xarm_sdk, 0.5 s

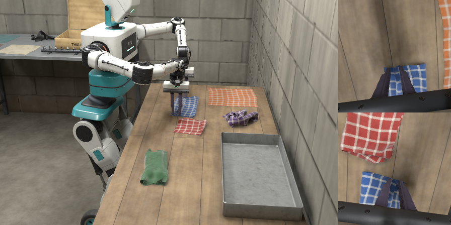R 414 -59 17, 0 0 -100, -98 -18 0, 23. L 383 180 17, 0 0 -100, 98 18 0, 26. Base. Camera 914 -1910 876, -25 88 -41, 96 28 0
right.set_servo_cartesian([414.0, -58.6, 16.6, -179.9, 0.2, -79.6])
right.set_gripper_position(154)
left.set_servo_cartesian([383.2, 180.2, 16.8, -179.8, 0.0, 100.2])
left.set_gripper_position(174)
base.move(0.0, 0.0, 0.0)

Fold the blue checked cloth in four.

right.set_servo_cartesian([413.9, -58.6, 16.5, -179.9, 0.2, -79.6])
right.set_gripper_position(114)
left.set_servo_cartesian([383.2, 180.4, 16.9, -179.8, 0.0, 100.2])
left.set_gripper_position(117)
